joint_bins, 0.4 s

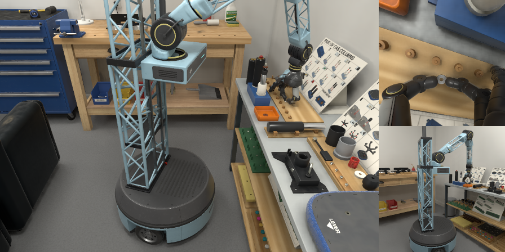R joints -5 50 23 110 -33 27 -73, 615 259 772, -3 5 -100, -55 83 6, 15, tips 0 -21 157, 30 113 166, 0 17 160, -30 113 167. Torso joints 509. Base. Camera 493 -1124 1450, -24 80 -55, 96 29 1

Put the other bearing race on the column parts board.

128 128 128 128 128 128 128 23 128 127 128 128 128 128 128 130 128 128 125 131 128 128 128 128
